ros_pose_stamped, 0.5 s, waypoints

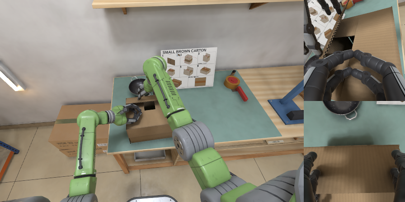R 636 -42 976, 28 2 -96, 8 -100 0, 126, tips 18 -74 147, 18 74 147, -18 76 145, -18 -75 146. L 533 42 947, 43 -73 -53, -89 -24 -39, 0, tips 18 5 146, 18 -8 146, -18 -10 147, -18 2 142. Base. Head -4 52. Camera 104 -4 1591, 62 -4 -79, -7 -100 0
right_pose: {position: {x: 0.6364, y: -0.0421, z: 0.9757}, orientation: {x: -0.989, y: -0.038, z: -0.142, w: 0.006}}
right_gripper: {position: 0.1261}
right_thumb: {thumb_x: 0.0184, thumb_y: -0.0742, thumb_z: 0.1466}
right_index: {index_x: 0.0184, index_y: 0.0739, index_z: 0.1467}
right_middle: {middle_x: -0.0184, middle_y: 0.0764, middle_z: 0.1454}
right_ring: {ring_x: -0.0184, ring_y: -0.0749, ring_z: 0.1460}
left_pose: {position: {x: 0.5335, y: 0.0424, z: 0.9475}, orientation: {x: 0.633, y: -0.604, z: 0.466, w: 0.133}}
left_gripper: {position: 0.0000}
left_thumb: {thumb_x: 0.0184, thumb_y: 0.0051, thumb_z: 0.1459}
left_index: {index_x: 0.0184, index_y: -0.0080, index_z: 0.1458}
left_middle: {middle_x: -0.0184, middle_y: -0.0097, middle_z: 0.1469}
left_ring: {ring_x: -0.0184, ring_y: 0.0018, ring_z: 0.1419}
base: {forward: 0.0000, left: 0.0000, turn_left: 0.000}
head: {pan: -0.068, tilt: 0.905}

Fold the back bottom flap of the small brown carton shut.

right_pose: {position: {x: 0.6264, y: -0.0433, z: 0.9344}, orientation: {x: -0.990, y: -0.038, z: -0.138, w: 0.007}}
right_thumb: {thumb_x: 0.0185, thumb_y: -0.0735, thumb_z: 0.1470}
right_index: {index_x: 0.0184, index_y: 0.0742, index_z: 0.1467}
right_middle: {middle_x: -0.0184, middle_y: 0.0715, middle_z: 0.1474}
right_ring: {ring_x: -0.0184, ring_y: -0.0726, ring_z: 0.1471}
left_pose: {position: {x: 0.5330, y: 0.0405, z: 0.9396}, orientation: {x: 0.633, y: -0.603, z: 0.467, w: 0.135}}
left_thumb: {thumb_x: 0.0184, thumb_y: 0.0023, thumb_z: 0.1445}
left_index: {index_x: 0.0184, index_y: -0.0042, index_z: 0.1445}
left_middle: {middle_x: -0.0184, middle_y: -0.0047, middle_z: 0.1449}
left_ring: {ring_x: -0.0184, ring_y: 0.0065, ring_z: 0.1439}
base: {forward: 0.0001, left: -0.0001, turn_left: 0.000}
